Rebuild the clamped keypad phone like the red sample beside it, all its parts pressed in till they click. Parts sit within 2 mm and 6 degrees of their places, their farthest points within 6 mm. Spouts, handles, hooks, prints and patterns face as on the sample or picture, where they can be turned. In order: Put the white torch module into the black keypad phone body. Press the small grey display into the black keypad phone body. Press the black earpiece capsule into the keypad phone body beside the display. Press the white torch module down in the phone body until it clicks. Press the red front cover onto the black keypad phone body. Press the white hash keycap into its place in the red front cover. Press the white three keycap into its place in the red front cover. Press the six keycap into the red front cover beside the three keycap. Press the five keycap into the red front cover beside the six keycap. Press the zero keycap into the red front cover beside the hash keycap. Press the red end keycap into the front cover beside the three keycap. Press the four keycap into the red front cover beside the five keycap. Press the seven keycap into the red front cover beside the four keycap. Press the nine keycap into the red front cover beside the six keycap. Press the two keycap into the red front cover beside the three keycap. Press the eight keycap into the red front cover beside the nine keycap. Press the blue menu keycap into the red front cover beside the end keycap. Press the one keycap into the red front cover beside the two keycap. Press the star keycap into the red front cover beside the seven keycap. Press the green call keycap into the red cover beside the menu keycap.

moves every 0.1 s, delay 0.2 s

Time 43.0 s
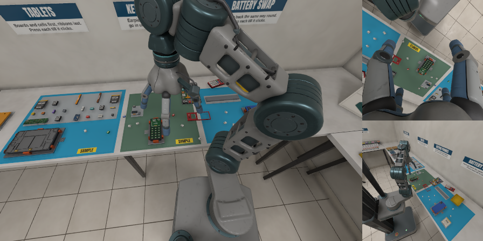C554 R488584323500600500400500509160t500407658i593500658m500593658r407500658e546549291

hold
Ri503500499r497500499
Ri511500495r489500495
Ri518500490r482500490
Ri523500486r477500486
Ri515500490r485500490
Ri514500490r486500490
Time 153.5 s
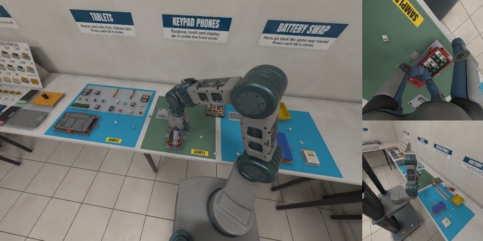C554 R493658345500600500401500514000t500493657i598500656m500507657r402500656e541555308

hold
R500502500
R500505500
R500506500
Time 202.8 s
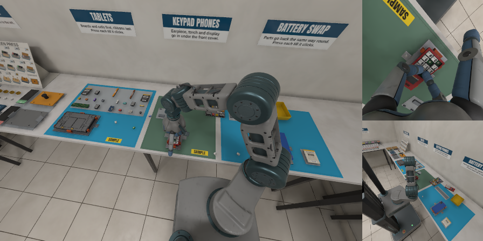C554 R488661342500600500401500514003t500490656i620500642m500512657r378500640e539559307

R500495500
R500490500t500496500m500504500
R500478500
R500469500t500498499m500503500
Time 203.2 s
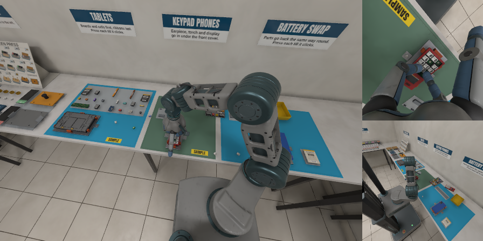C554 R488660342500600500401500514008t500486658i624500638m500513657r376500638e540558306

R500477500
hold
hold
hold
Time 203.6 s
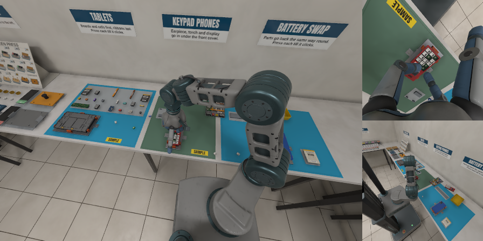C554 R488650342499600500401499514014t500483657i624500638m500516657r376500638e543555304

hold
R500500500 B500500497
B500500491
B500500484
B500500477
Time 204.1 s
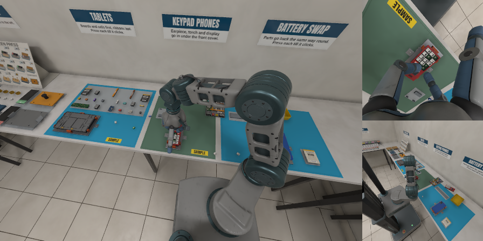C554 R488650342500600500401500514014t500483657i624500638m500516657r376500638e543555304

B500500471
R501500500 B500500466
B500500460
B500500455
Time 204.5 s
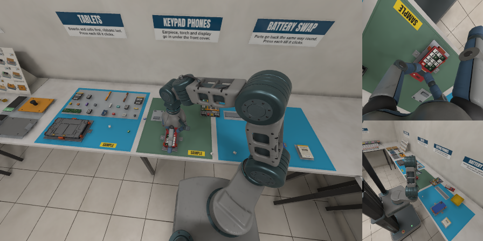C554 R488650342500600500401500514014t500483657i624500638m500516657r376500638e543555304

B500500450
B500500445
B500500440
R501500501 B500500436
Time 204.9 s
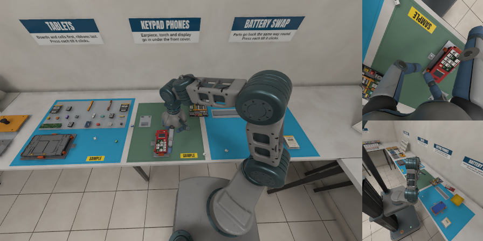C554 R488650342500600500401500514014t500483657i624500638m500516657r376500638e544555304

B500500433
B500500429
B500500426
B500500423
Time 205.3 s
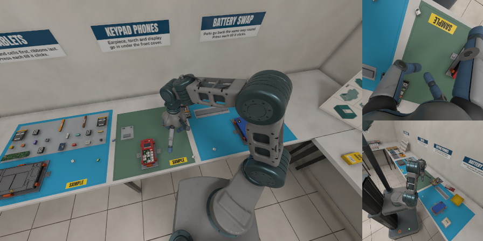C554 R488650342500600500401500514014t500483657i624500638m500516657r376500638e543555304

B500500420
B500500418
B499500417
B499500417
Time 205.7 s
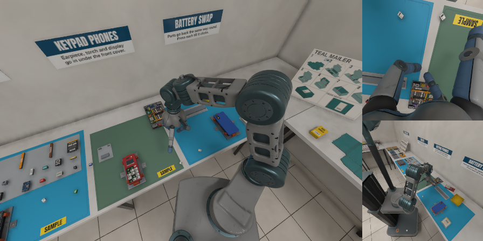C554 R488650342500600500401500514014t500483657i624500638m500516657r376500638e543555304

B500500416
B500500416
B500500417
B500500419
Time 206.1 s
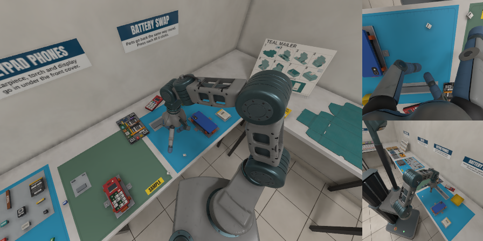C554 R488650342500600500401500514014t500483657i624500638m500516657r376500638e543555305

B500500420
B500500422
B500500425
B500500428
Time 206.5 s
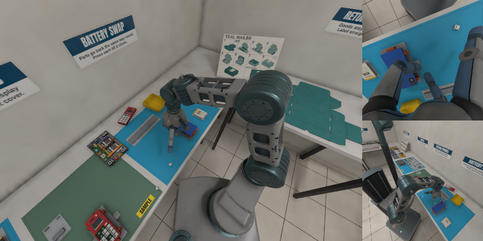C554 R488650342500600500401500514014t500483657i624500638m500516657r376500638e543555304

B500500431
B500500435
B500500439
B500500444
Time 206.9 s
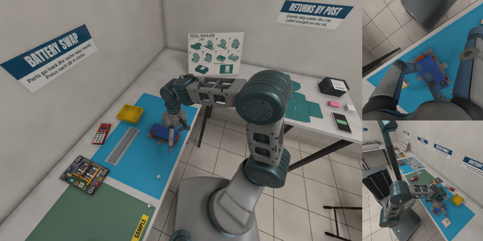C554 R488650342500600500401500514014t500483657i624500638m500516657r376500638e543555304

B500500449
B500500455
R499500499 B500500460
B500500465
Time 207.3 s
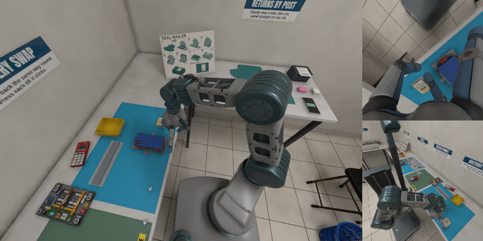C554 R488650342500600500401500514014t500483657i624500638m500516657r376500638e543555304

B500500471
B500500477
B500500483
R499500500 B500500489
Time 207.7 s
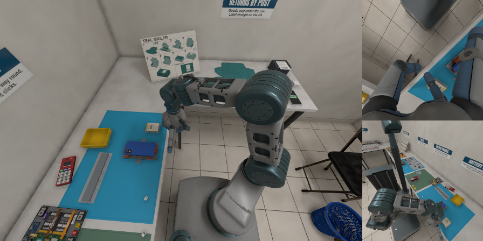C554 R488650342500600500401500514014t500483657i624500638m500516657r376500638e543555304

hold
B496500504
B490500514
B482499525
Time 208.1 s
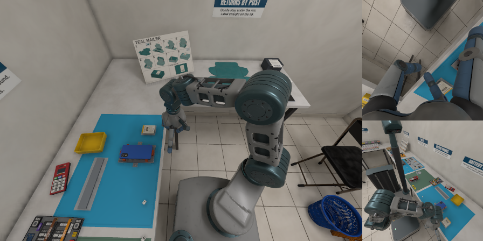C554 R488650342500600500401500514014t500483657i624500638m500516657r376500638e543556304

B474499534
B467499541
R500499498 B461498548
B456497557
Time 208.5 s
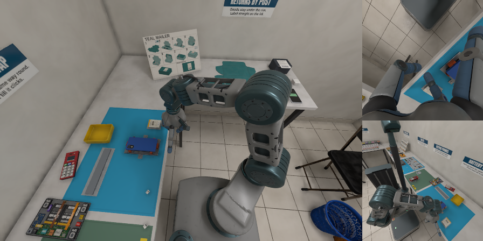C554 R488650342500600500401500514014t500483657i624500638m500516657r376500638e543556304

B451497563
B446497566
R500500500 B443496571
B441496576
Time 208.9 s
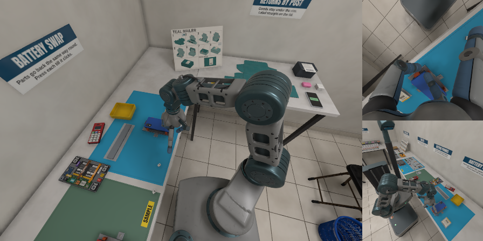C554 R488650342500600500401500514014t500483657i624500638m500516657r376500638e543555304

R499500499500499500500 B439495577
B438495577
R501499499500500500500 B439495576
B441496573
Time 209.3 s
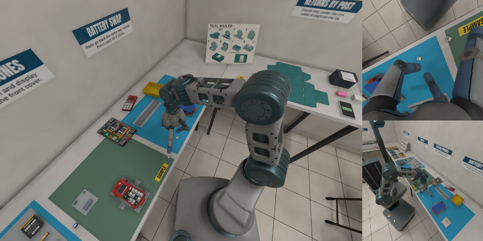C554 R488650342500600500401500514014t500483657i624500638m500516657r376500638e543556304

R501500501 B444496570
B447496567
B451496562
B456497554
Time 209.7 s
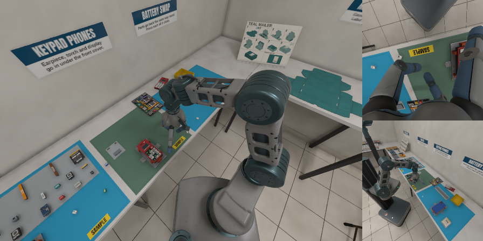C554 R488650342500600500401500514014t500483657i624500638m500516657r376500638e543556305

B462498545
R501500501 B468498538
R501500501 B475498531
B483499521
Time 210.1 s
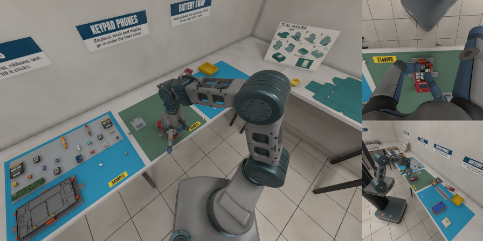C553 R488650342500600500401500514014t500483657i624500638m500516657r376500638e543556305

B491499510
R502500502
hold
hold
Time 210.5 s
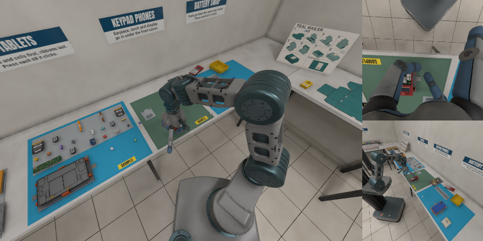C553 R488650342500600500401500514014t500483657i624500638m500516657r376500638e543556305

hold
R509502507 B500500500
R519505516
R531507525
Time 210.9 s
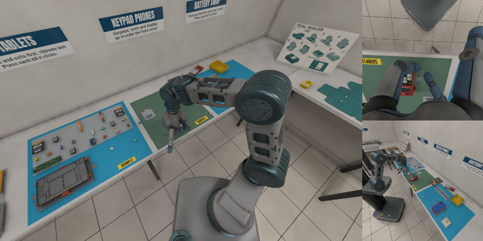C554 R488650342500600500401500513014t500483657i624500638m500516657r376500638e543555305

R538509532500499500500
R541510535
R542509535
R542505535
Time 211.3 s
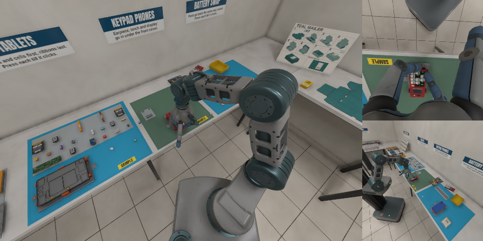C554 R500653352500600500401500513014t500483657i624500638m500516657r376500638e547556307

R542501535501499500500
R542500535
R541500535
R541502535
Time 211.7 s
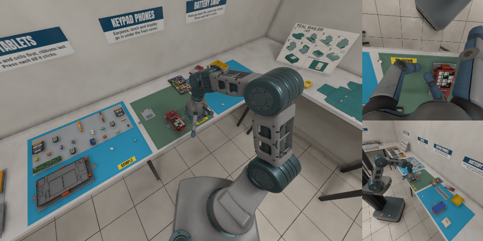C554 R518655367500600500401500512014t500483657i624500638m500516657r376500638e553558313

R541505534500499499500
R538511531
R532517526e510517519
R522518518501500500500
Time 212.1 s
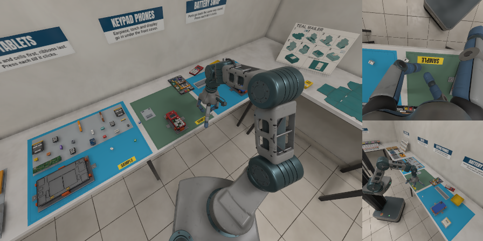C554 R535656383500600499401500511014t500483657i624500638m500516657r376500638e558562321

R513516511
R505509505
hold
hold
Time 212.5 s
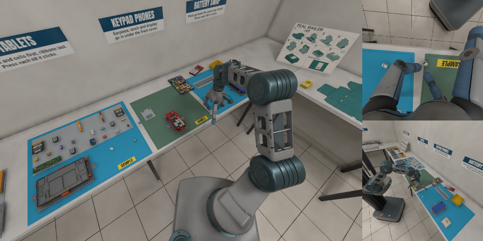C554 R546663391500600499401500510014t500483657i624500638m500516657r376500638e562568328

hold
hold
R498506494500501500500
R496512488
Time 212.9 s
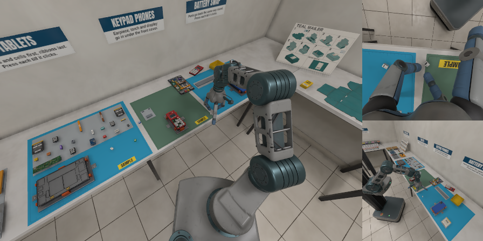C554 R546664391500600500401500510014t500483657i624500638m500516657r376500638e562568328

R497511490500501500500
R499507497
hold
R500501500
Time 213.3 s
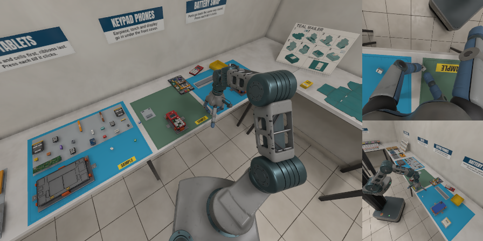C554 R545667388500600500401500511014t500483657i624500638m500516657r376500638e562568327

hold
Rt500504500m500495500
hold
Rt500504500m500495500
Rt500504500m500495500
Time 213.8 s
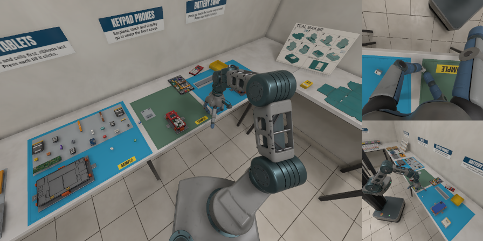C554 R545668388500600500401500512013t500484657i624500638m500516657r376500638e561568327

Rt500504500m500495500
Rt500504500m500495500
Rt500504500m500496500
Rt500501499m500497498
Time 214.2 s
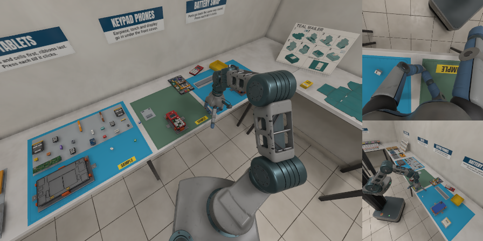C554 R545668388500600500401500512001t500489657i624500638m500509658r376500638e561568327

Rt500509495i498500502m500485492r502500502
Rt500516490i495500505m500475483r505500505
Rt500520488i493500506m500471479r507500506
Ri493500506r507500506
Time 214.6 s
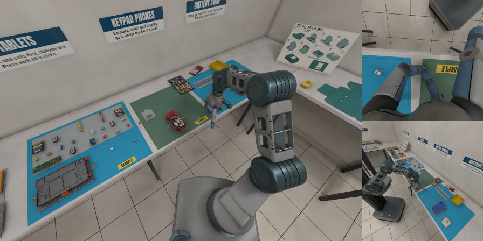C554 R545668388500600500401500512000t500491657i624500638m500507657r376500638e561568327

Ri493500506r507500506
R500498500i493500505r507500505
R500495500i494500504r506500504
R498486499500503500500i495500503r505500503
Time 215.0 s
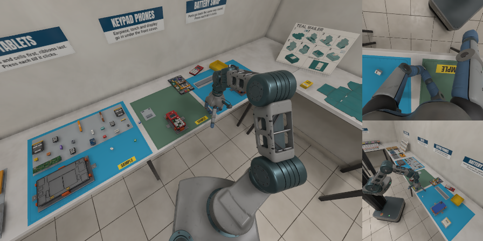C554 R545668388500600500401500512000t500492657i616500645m500507657r384500645e562568327

R495473498500508500500i494500504r506500504
R492469496500513500500i493500504r507500504
R488476494500517500500
R486486493500519500500
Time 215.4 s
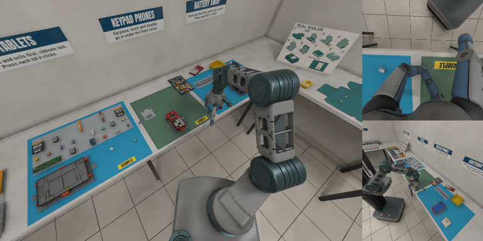C554 R544662388500600500401500517000t500492657i609500650m500507657r391500650e561565325

R485495493500519500500i496500502r504500502
R486499493500519500500i496500502r505500502
R486500493499519500500
R485500493499518500500i496500502r504500502
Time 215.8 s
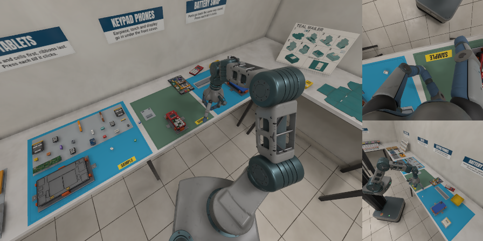C554 R538655385500600500410500543000t500492657i603500653m500507657r397500653e560562321

R485500493500518500500
R486500493500519500500
R486500492500519501500
R485500493500518501500
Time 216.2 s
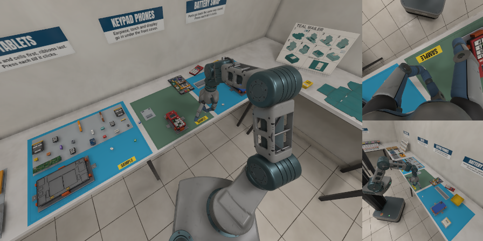C554 R532655382500600500425500566000t500492657i598500656m500507657r402500656e557561320

R485500493500518500500e495501497
R486500493500519500500
R487500493500519500500
R486500493500519500500
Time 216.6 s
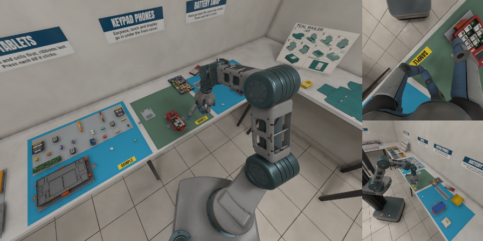C554 R526655379500600500446500584000t500492657i598500656m500507657r403500656e554560319

R485500493500519500500
R485500493500518501500
R485500493500518501500
R486500493499519500500
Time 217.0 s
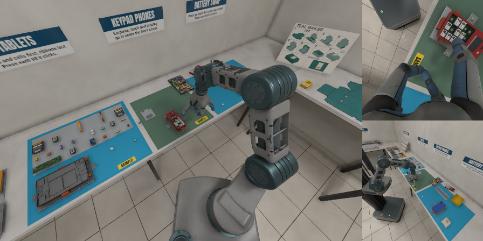C554 R520655375500600500473500596000t500492657i598500656m500507657r403500656e552559318

R486500493499519500500
R486500493500519500500
R486500493500519500500
R486500492500519500500
